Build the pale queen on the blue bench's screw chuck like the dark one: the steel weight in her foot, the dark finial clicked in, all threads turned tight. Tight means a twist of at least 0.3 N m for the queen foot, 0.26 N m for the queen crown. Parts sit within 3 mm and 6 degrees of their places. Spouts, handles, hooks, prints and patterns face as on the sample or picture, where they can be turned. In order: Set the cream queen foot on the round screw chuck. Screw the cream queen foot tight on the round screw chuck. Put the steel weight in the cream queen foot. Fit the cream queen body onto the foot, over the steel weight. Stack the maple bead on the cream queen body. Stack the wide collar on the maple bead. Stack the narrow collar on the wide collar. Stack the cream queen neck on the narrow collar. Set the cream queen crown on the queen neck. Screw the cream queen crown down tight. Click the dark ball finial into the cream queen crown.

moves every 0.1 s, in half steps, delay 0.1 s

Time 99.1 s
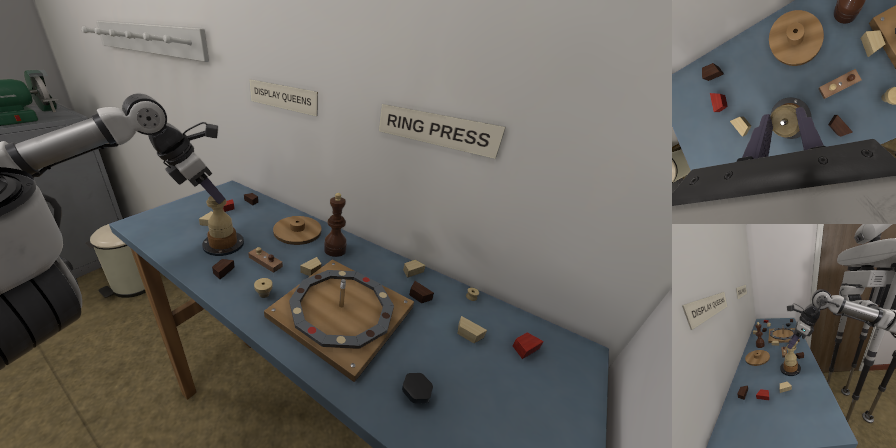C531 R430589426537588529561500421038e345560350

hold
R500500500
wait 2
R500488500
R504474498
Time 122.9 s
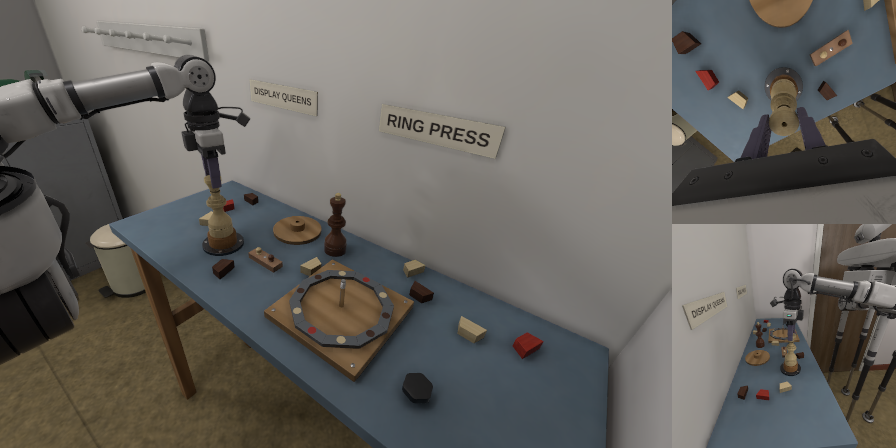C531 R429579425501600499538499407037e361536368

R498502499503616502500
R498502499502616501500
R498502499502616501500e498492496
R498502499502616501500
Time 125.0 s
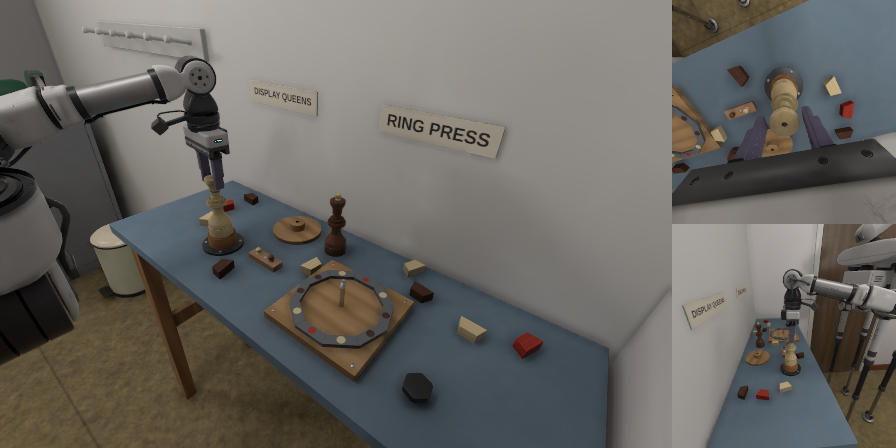C531 R428580424500600500427500569049e361539368

R500498500500452500500
R500498500500410500500
R500500500501388498500
R500500500501386498500
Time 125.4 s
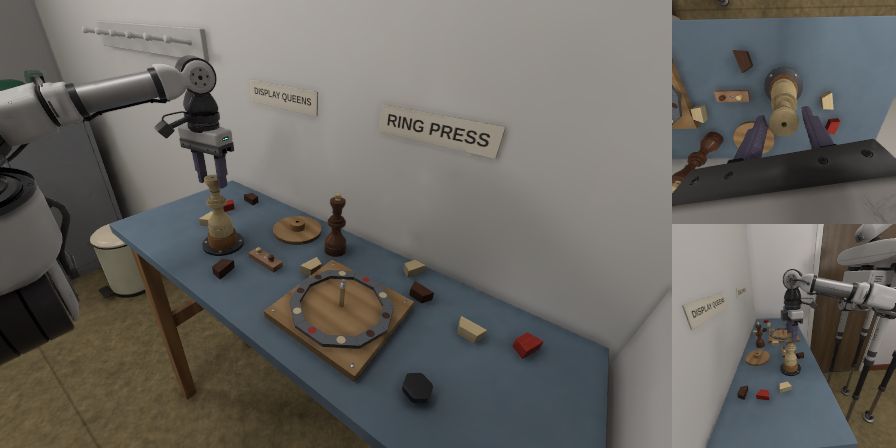C531 R428580424500600500403500523049e361537368

R500500500500384500500
R500500500498384499500
R502498501501384498500
R500500500501384498500
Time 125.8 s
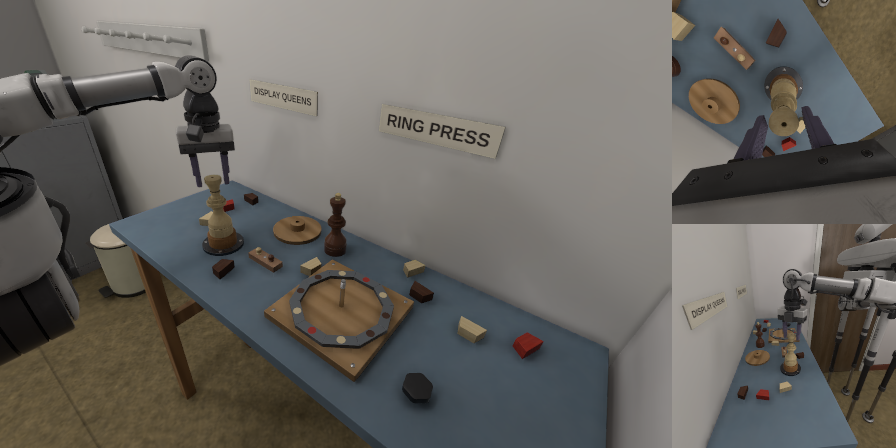C531 R428580425500600500418500443049e361532366

R500500500500384500500e503464490
R500500500500384500500
R500498500501384498500
R500500500501384498500
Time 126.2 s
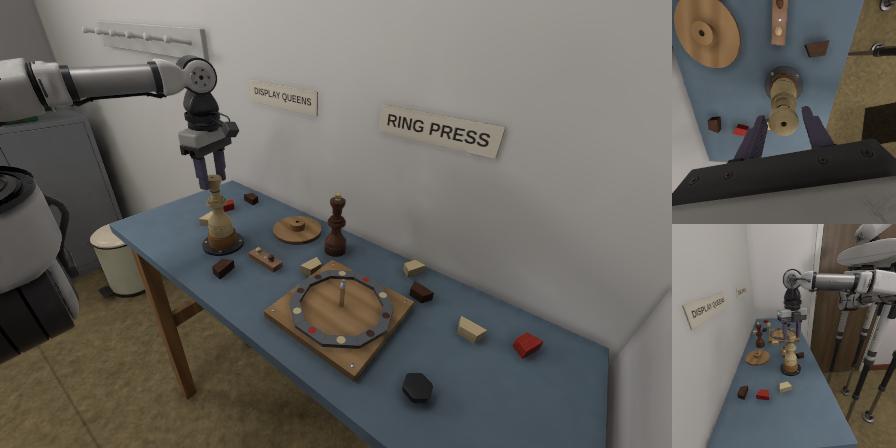C531 R428580425500600500487500401049e362524364

R500500500501384498500e501496498
R500500500500384500500
R500500500500384500500e499506502
R500498500500384500500e499506502
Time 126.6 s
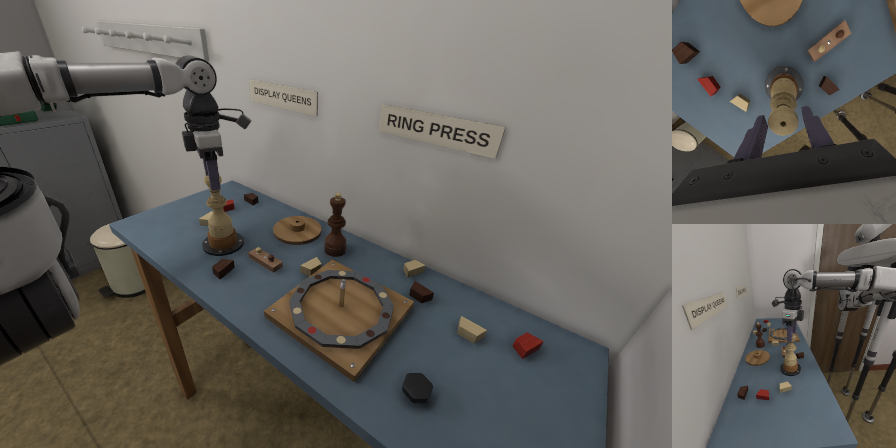C531 R428579425500600500565500424049e363523364

R500500500501386498500e499504502
R500500500501384498500e499506502
R500500500501384498500
R500500500500384500500e502500501
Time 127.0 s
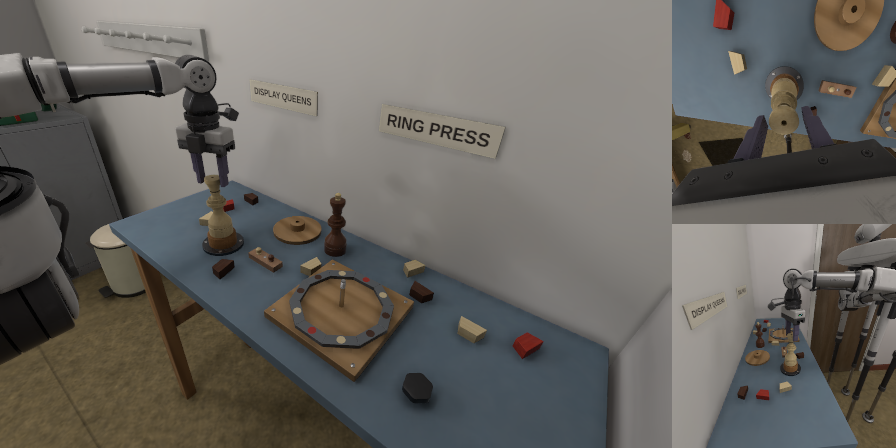C531 R428580424500600500600500497049e362524364

R500498500500384500500e500502503
R500500500500384500500
R500500500501384498500e500502500
R500500500501384498500e500502500
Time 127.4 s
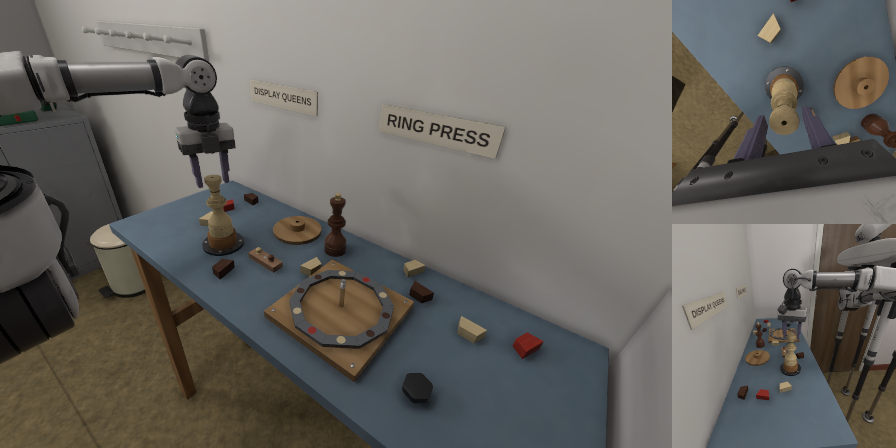C531 R428579424500600500569500572049e362523364

R500502500500384500500e502500501
R499498502500384500500e500502503
R500500500500384500500
R500500500501392498500
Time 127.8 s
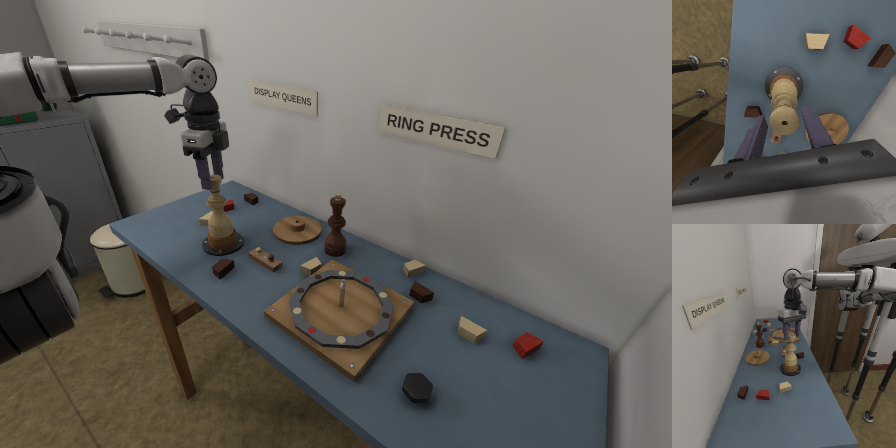C531 R428579425500600500493500600049e363523364

R500500500500430500500
hold
R502500501
R500500500500500500460
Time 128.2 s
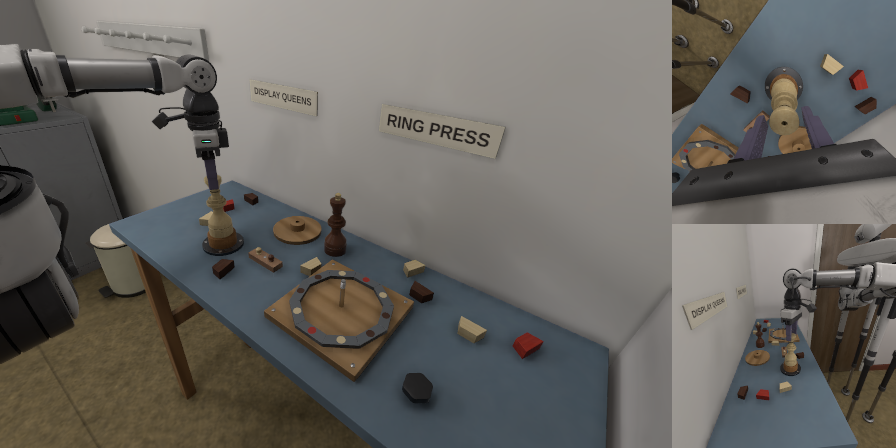C531 R428579425500600500463500593049e363520363

R500500500500500500460
R500500500500500500460
R500500500500500500460
R500500500500500500490
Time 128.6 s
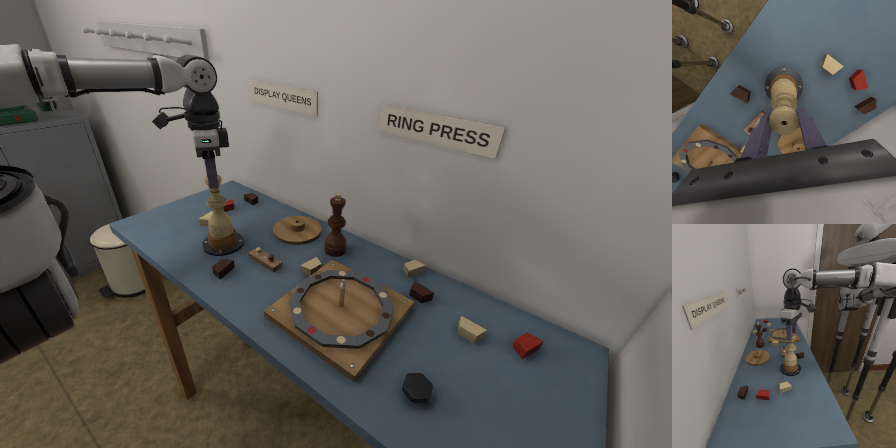C531 R428579425500600500463500593036e363520363

R500500500500500500490
R500500500500508500490
R500500500500548500500e493522505
R500500500500590500500
R500500500500610500500
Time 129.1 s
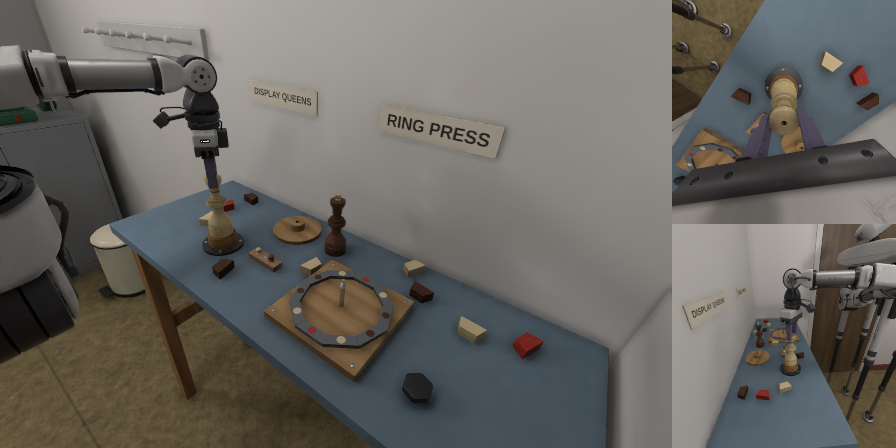C531 R428579425500600500484500599036e362524364

R500500500500614500500
R500500500500616500500
R500500500499616502500
R500500500499616502500
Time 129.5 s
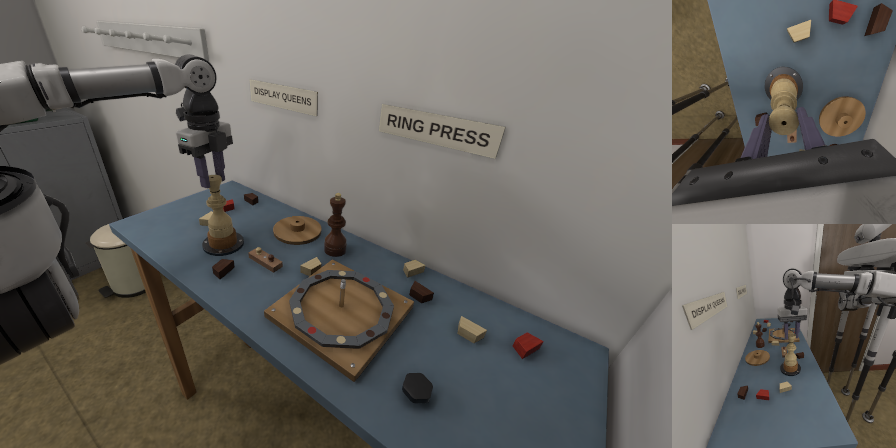C531 R428579425500600500562500579036e362529366

R498500499500616500500
R498500499499616502500e498532509
R498500499500616503500
R498500499500616503500e502508504
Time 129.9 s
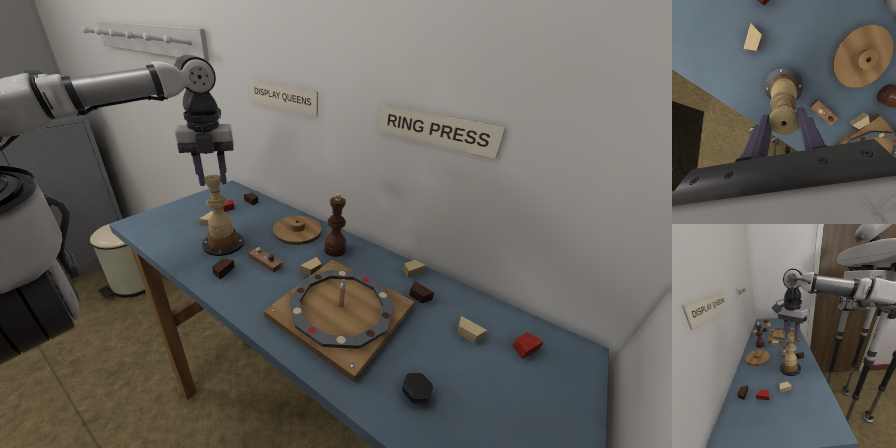C531 R428579425501600500600499507036e361536367

R500500500500616503500e501490498
R498500499500616503500
R498500499500616503500
R498500499500616503500e501490498
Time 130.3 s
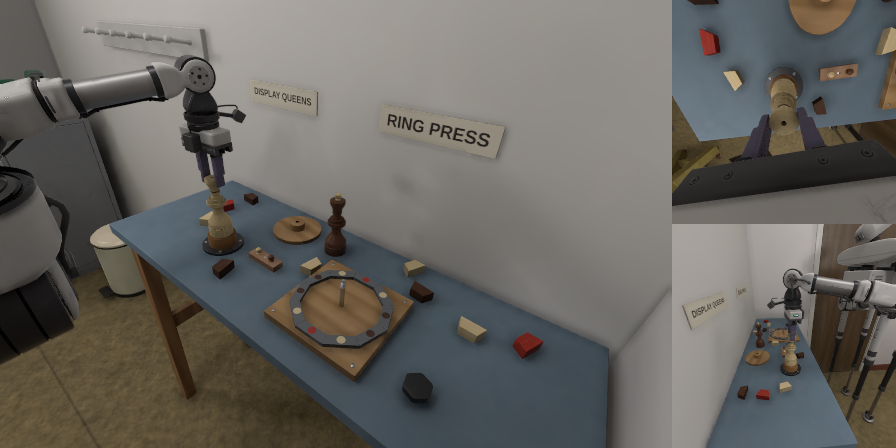C531 R428579425501600500572499431036e361537368

R498500499502616501500
R498500499502616501500
R500500500502616501500e500502500
R500500500502616501500e501484496
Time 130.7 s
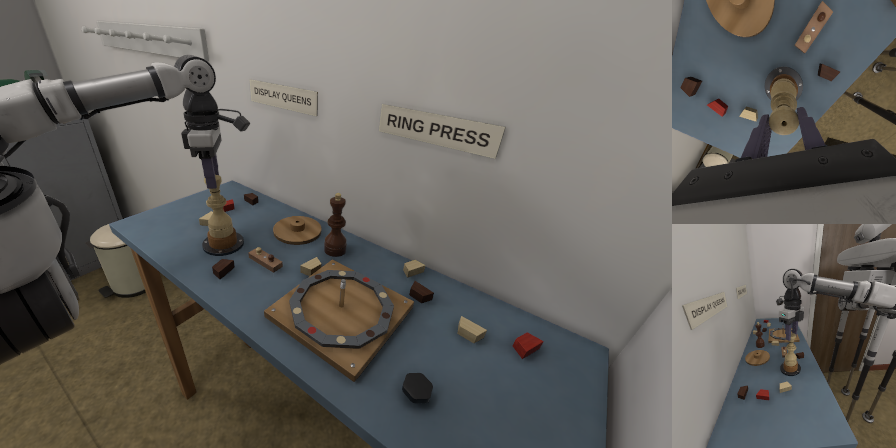C531 R428579425501600499497499400036e361536368

R500500500502616501500
R498500499502618501500
R500500500502618501500e498498499
R500500500502616501500e498484493
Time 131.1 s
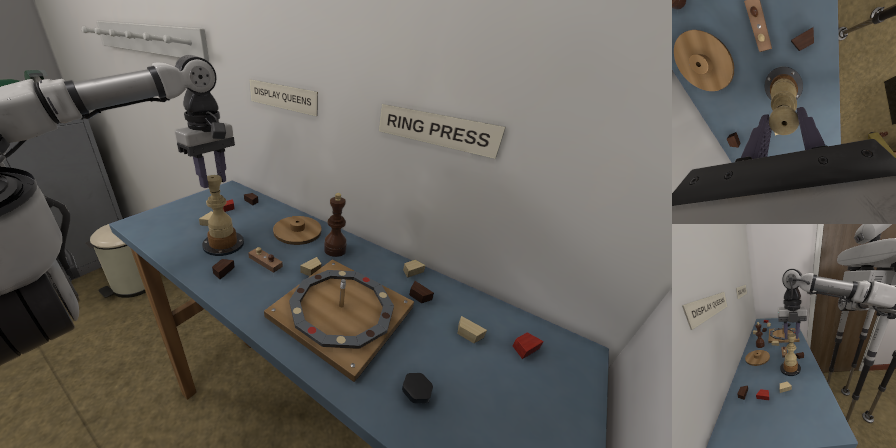C531 R428579425500600499424500435036e361536368

R500500500503616500500
R500500500500616500500
R500500500500616500500
R498500499500616500500
